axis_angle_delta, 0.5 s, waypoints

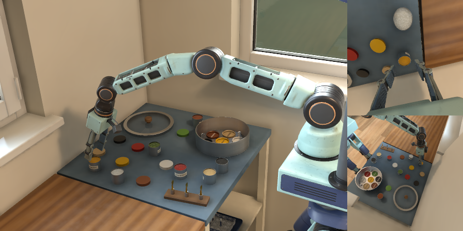R 783 183 87, 34 2 -94, -5 100 0, 62. Base. Camera -254 1245 990, 48 -74 -47, -85 -52 -5

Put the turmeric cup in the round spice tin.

position: 0.0 0.0 -3.8
